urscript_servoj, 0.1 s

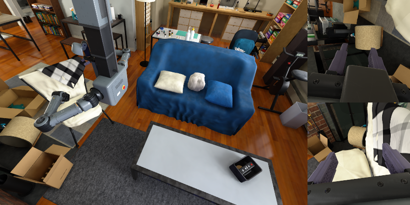R joints 92 80 -92 101 -21 32 -102, 587 -314 404, 55 78 -31, 82 -58 0, 94. L joints 80 64 -83 135 -60 -57 52, 524 241 300, 85 0 -53, -53 0 -85, 46. Torso joints 412. Base. Camera -649 792 1310, 18 -65 -74, -94 -33 5
servoj([1.6073, 1.3947, -1.6135, 1.7604, -0.3667, 0.5604, -1.7744]) # right
rq_move(0) # right
servoj([1.3909, 1.1183, -1.4465, 2.3493, -1.0398, -0.9995, 0.9023]) # left
rq_move(130) # left
set_torso([0.412])
set_base([0.000, 0.000, 0.0000])

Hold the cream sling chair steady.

servoj([1.6083, 1.3958, -1.6135, 1.7597, -0.3700, 0.5636, -1.7759]) # right
servoj([1.3909, 1.1161, -1.4469, 2.3514, -1.0449, -1.0016, 0.9092]) # left
set_base([0.056, 0.006, -0.1195])
